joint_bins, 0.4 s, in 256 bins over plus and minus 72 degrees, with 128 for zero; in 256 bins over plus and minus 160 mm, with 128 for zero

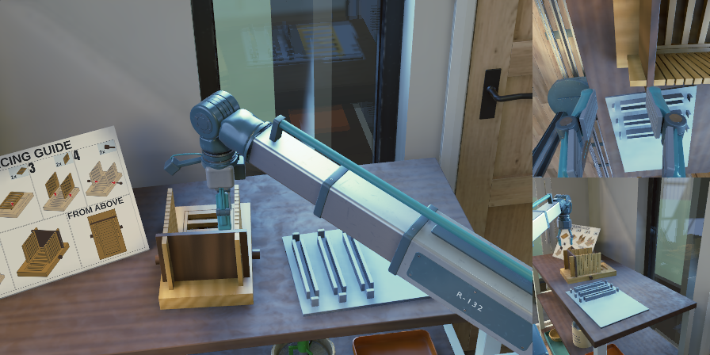R joints 43 105 139 134 0 -105 -38, 569 -480 242, 0 1 -100, -9 -100 -1, 50. Torso joints 649. Base. Camera 591 770 1208, -7 -81 -58, -99 12 -4

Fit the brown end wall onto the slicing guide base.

done
